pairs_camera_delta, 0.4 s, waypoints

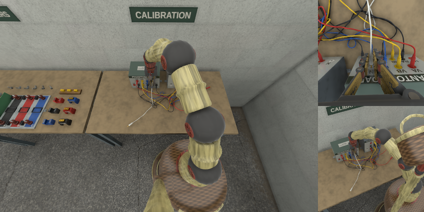R -59 -187 1006, 0 46 89, -100 0 0, 11. Base. Camera 925, 0 -47 -88

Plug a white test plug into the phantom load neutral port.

position x=+0 y=-5 z=+2 rotation rx=+0.2 ry=+0.0 rz=+0.0 grip=-10 | base forward=+0 left=+0 turn_left=+0.0
